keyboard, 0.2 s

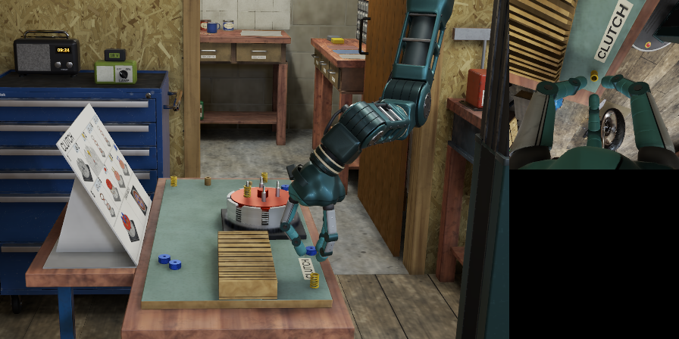R 117 507 1264, 0 100 1, 100 0 -6, 28, tips 0 -22 152, 19 11 152, -19 11 153. Base. Camera 597, 0 27 96, 100 -2 0

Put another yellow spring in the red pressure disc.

> d2 f6 s4
